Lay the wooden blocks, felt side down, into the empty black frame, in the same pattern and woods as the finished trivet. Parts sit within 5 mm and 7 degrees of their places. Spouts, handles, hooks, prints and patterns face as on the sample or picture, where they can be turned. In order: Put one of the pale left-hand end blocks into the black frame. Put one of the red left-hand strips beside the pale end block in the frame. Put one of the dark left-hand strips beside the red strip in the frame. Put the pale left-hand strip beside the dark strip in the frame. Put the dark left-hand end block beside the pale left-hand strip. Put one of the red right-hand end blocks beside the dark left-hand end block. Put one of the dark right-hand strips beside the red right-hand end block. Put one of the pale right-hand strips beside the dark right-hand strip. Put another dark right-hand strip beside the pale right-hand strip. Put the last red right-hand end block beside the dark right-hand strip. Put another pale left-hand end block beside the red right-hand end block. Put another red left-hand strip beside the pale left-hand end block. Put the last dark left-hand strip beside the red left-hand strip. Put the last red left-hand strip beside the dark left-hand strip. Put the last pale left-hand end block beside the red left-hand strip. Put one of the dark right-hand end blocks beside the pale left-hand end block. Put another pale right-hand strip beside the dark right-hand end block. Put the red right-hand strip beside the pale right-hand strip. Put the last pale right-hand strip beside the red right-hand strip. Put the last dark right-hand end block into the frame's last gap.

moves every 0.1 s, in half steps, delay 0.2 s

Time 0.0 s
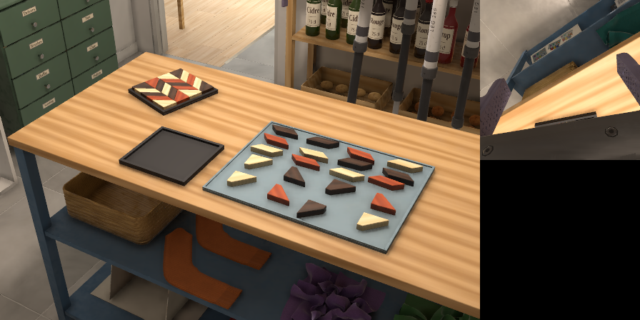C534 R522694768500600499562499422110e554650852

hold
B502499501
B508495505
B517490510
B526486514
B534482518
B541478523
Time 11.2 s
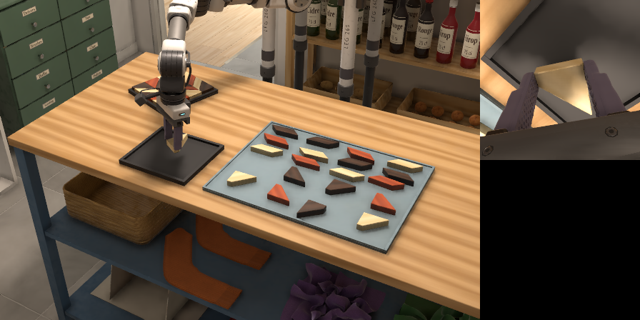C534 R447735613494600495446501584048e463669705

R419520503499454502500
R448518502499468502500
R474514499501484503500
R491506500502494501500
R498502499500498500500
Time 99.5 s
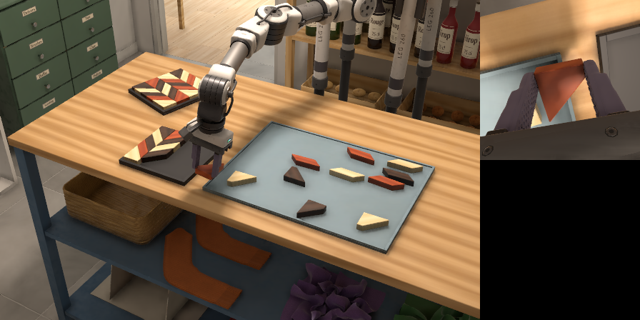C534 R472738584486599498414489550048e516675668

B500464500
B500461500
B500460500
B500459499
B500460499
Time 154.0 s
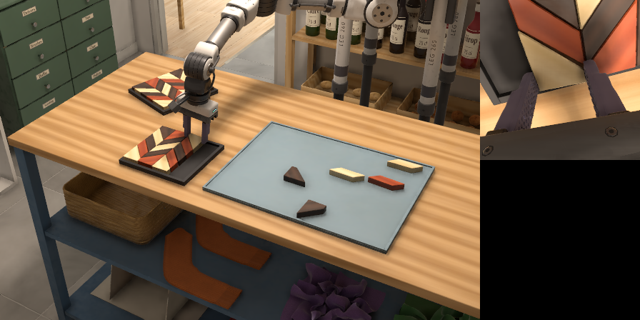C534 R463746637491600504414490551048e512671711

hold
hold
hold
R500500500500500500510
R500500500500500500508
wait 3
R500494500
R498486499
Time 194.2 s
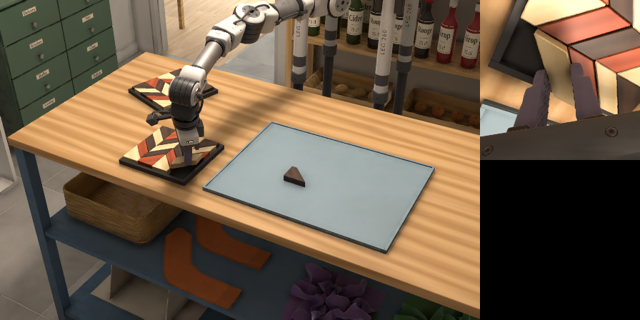C534 R459743605495598518476481595023e501677676

R502510501
R499510502
R499510502
R500508500
R500506500
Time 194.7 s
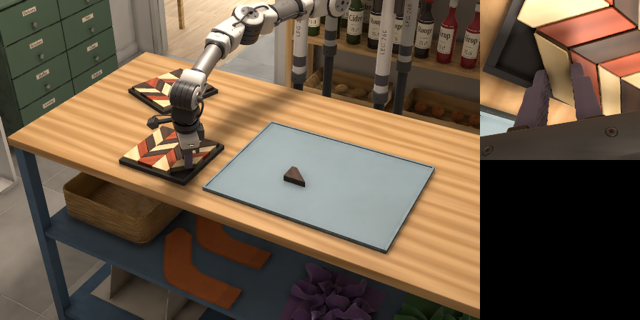C534 R459746606495598518476481595023e500678677

hold
hold
R500502500
hold
hold
hold
R500500500
hold
hold
hold
R500500500500500500510
R500500500500500500508
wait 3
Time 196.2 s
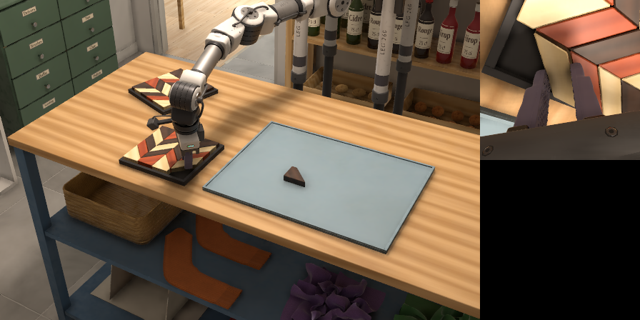C534 R459746606495598518476481595023e500678677

hold
R500498500
R500492500
R503480499
R510466498500504500500
R521458497497508501533
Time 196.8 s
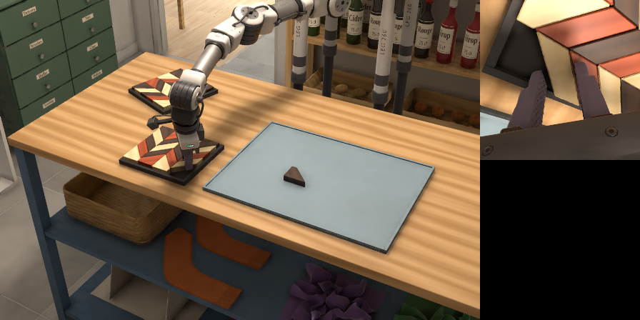C534 R459746606495598518476481595031e500678677

R547464494496516500500
R574472489495524502500
R596486486493530501500
R610496484490534502500
R614500484490536502500
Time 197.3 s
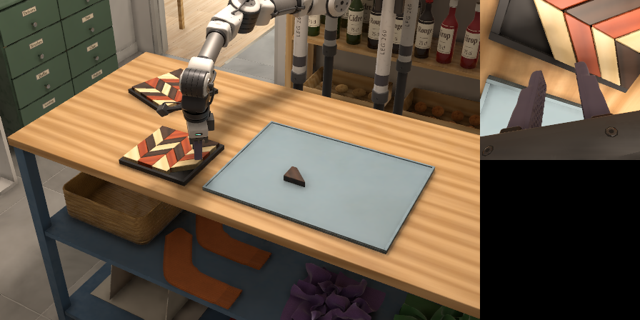C534 R469737604496599516487484598037e497670681

R614500484492536503500
R612500483492538503500
R612502483492538503500
R612506483491536505500
R608510483493536505500
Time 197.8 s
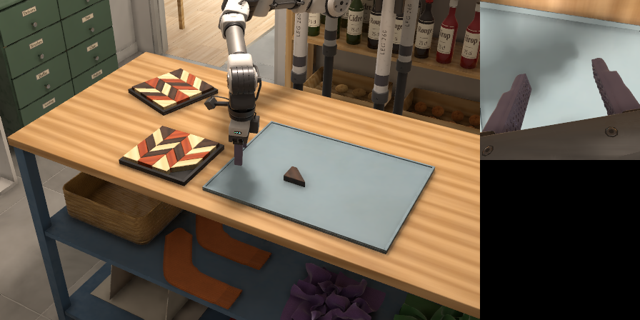C534 R499736599497600509520492598064e497663683

R597516487494532504500
R579518489494526504500
R550516493496518503500
R527510495
R507506499500504500500
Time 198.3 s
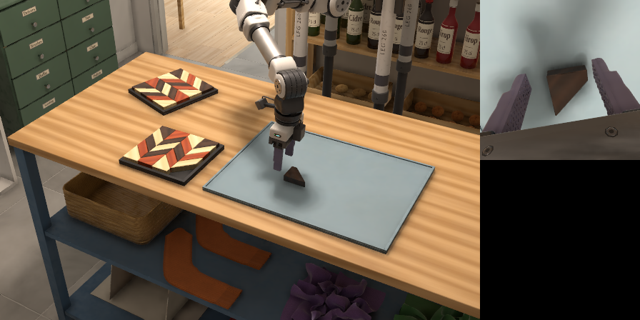C534 R525739595494600504548499588064e503660677

hold
R500500500
hold
R500502500
R498512499
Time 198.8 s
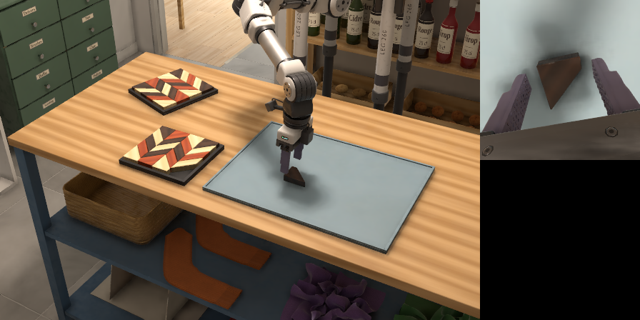C534 R529741594494600504552500585064e505660675

R498522499
R499524497
R501520498
R500514500
R500510500
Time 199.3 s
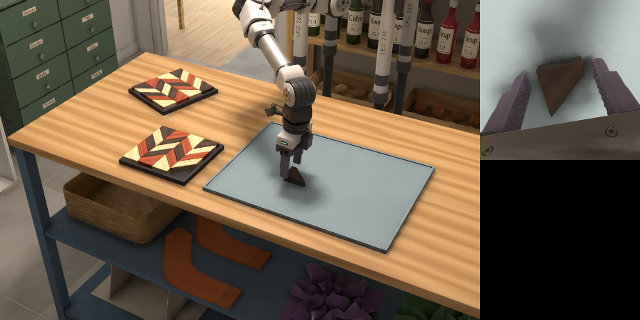C534 R528745594494600504552500585064e505662675

hold
hold
R500500500500498500474
hold
hold
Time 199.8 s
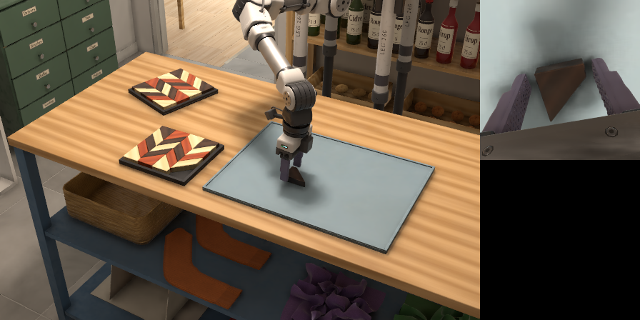C534 R528747594494600504552500586064e505663674

hold
hold
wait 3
R500488500
R499474502
R493460501500496500500
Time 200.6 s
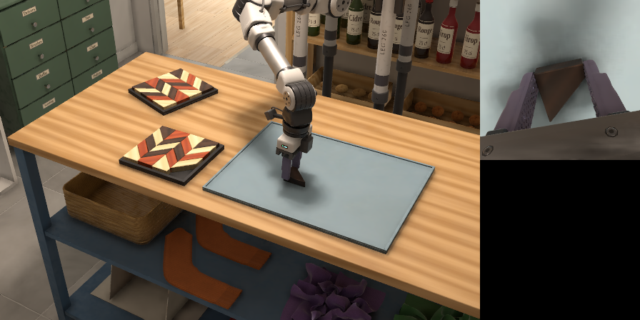C534 R528747594494600504551500586048e505663674

R485454499501490498500
R461458499503476499500
R434470499503462499500
R413484500504450500500
R402496499504440500500
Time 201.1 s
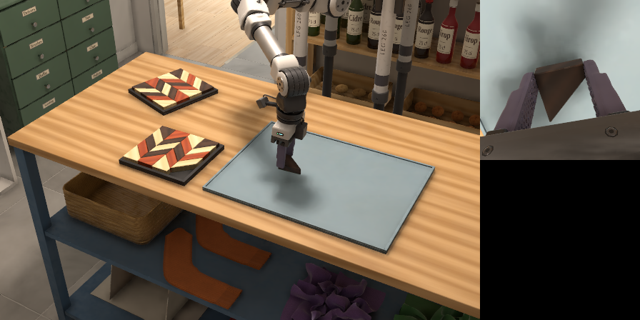C534 R522736594494600504540499592048e504659677

R396500499504438500500
R396500499504438500500
R396500499504436502500
R396500499504436502500
R396500499504436502500
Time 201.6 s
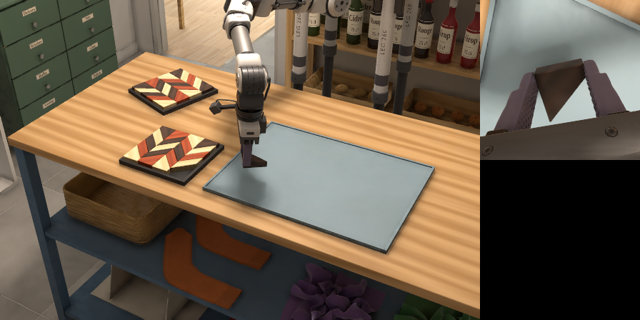C534 R496735594492600504486495599048e499663681

R396502499503436504500
R397504497503436504500
R399508498503438504500
R408514498502444505500
R423518498502452505500
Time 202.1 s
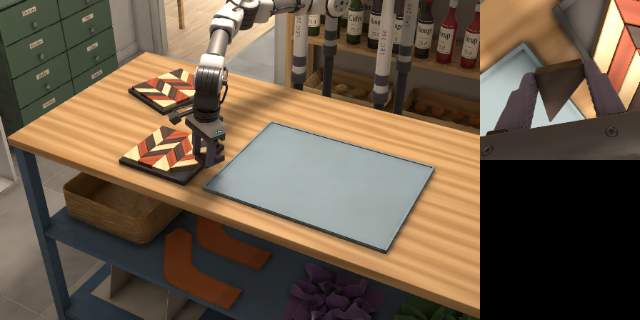C534 R468736595489599501434492575048e497669682

R453516497501468503500
R475514497499484502500
R490506497499494502500
hold
hold
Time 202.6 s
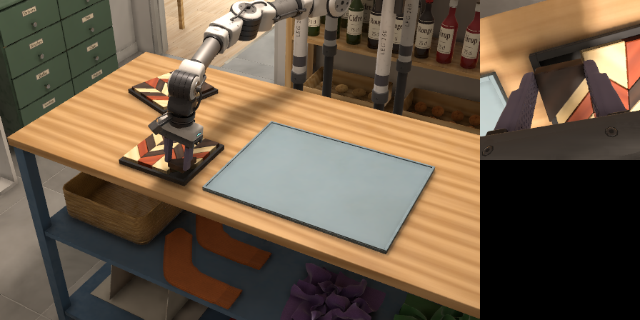C534 R453740595486599498415489552048e499675678

hold
R500502500
R500508500501498498500
R501512503
R501512503
R498510504
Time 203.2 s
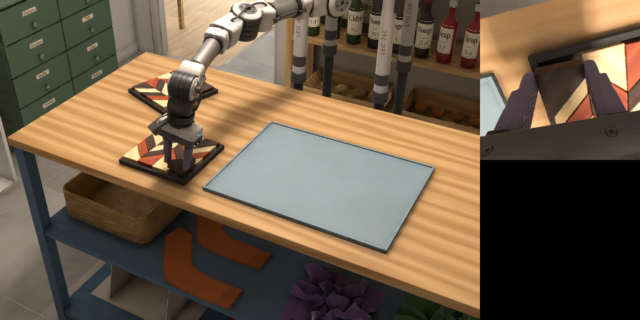C534 R453741595486599498415489551048e499676677

R498510504
R498510504
R499510502
R499510502
R500510500
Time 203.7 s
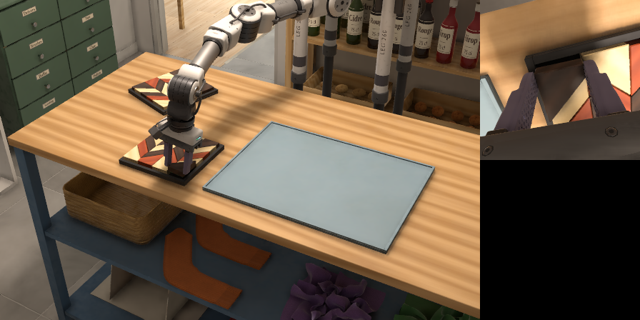C534 R453744596487599498414489550048e499677678

R500510500
R500510500
R500508500
hold
hold
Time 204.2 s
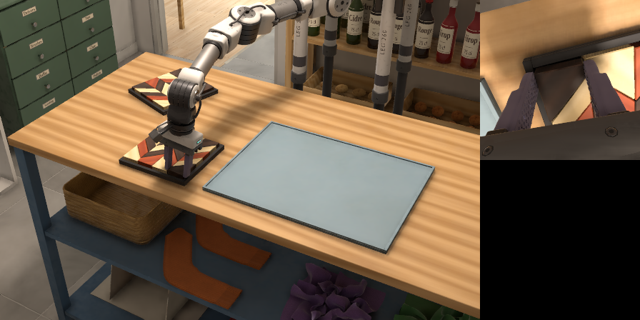C534 R453746596487599498414489550048e499679678

R500502500500500500510
R500502500500500500508
hold
hold
R500492500
R500476500
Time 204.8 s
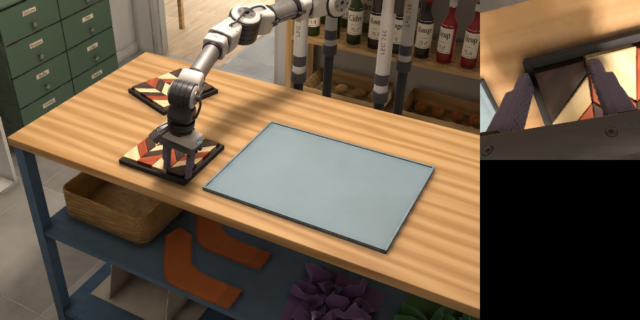C534 R453747596487599498414489550058e499679678

R504456502
R512436503
R533428509501500498524
R564432520500500496500
R591444528501500494500
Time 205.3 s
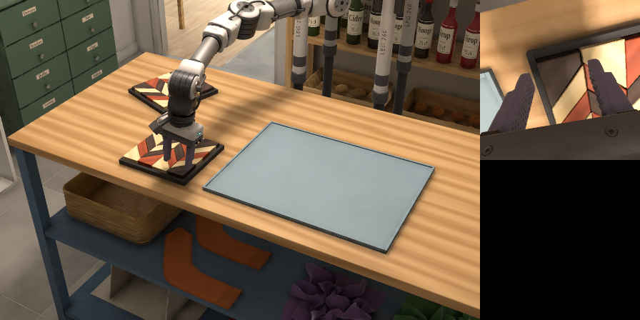C534 R454738596487599498414489551056e497674680

R612456534502500492500
R625466536502500492500
R627470537502502492500
R626472539503500490500
R627476537501500489500
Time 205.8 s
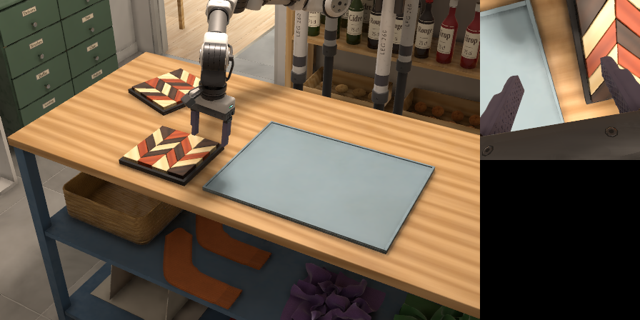C534 R479724602491600498414493550080e491659693

R619482535500500491500
R605492531502500492500
R578498522
R548504512502500496500
R522504504
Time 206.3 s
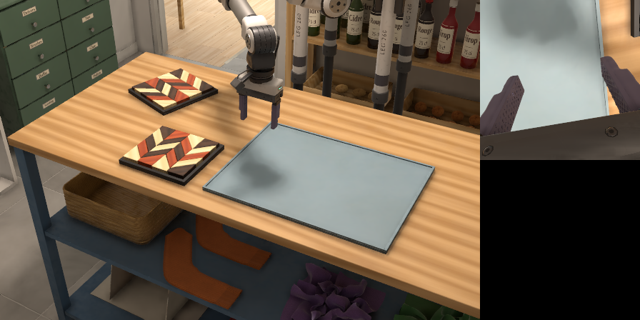C534 R510718611498600499414499551080e490652700

R508504502499500497500
hold
hold
hold
hold
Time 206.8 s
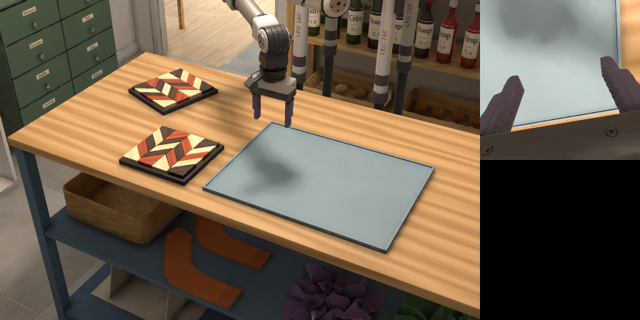C534 R517719613500600499414500551080e491651700

hold
hold
hold
hold
hold
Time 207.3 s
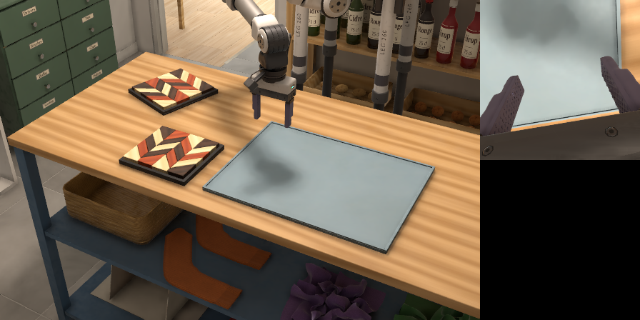C534 R517719613500600499414501551080e491651700

hold
hold
hold
hold
hold
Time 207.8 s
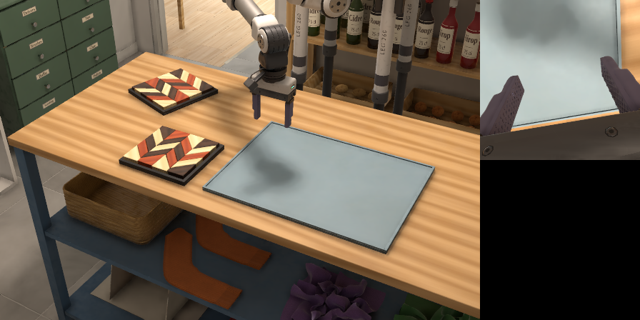C534 R517719613500600499414501551080e491651700

done
